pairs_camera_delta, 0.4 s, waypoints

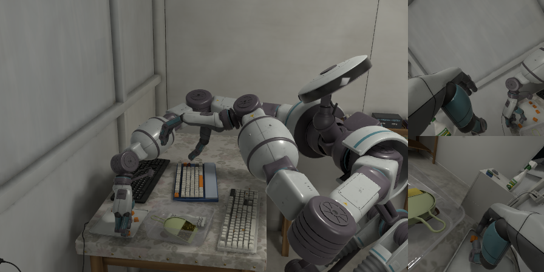R -283 348 1533, -1 94 34, -6 34 -94, 9, tips 24 37 134, 26 79 135, 9 55 93. L -78 34 1326, -53 78 34, 84 53 10, 77, tips 21 -9 153, 30 -107 154, 6 -107 154. Base. Camera 873, 1 -94 -34

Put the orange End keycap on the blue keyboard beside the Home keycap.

R: position x=-1 y=+4 z=-1 grip=-6 thumb thumb_x=+0 thumb_y=+3 thumb_z=+0 index index_x=+1 index_y=-8 index_z=+0 middle middle_x=+0 middle_y=+0 middle_z=+0 | L: position x=+0 y=+0 z=+0 grip=+1 thumb thumb_x=+0 thumb_y=+0 thumb_z=+0 index index_x=+0 index_y=+0 index_z=+0 middle middle_x=+0 middle_y=+0 middle_z=+0 | base forward=+0 left=+0 turn_left=+0.0
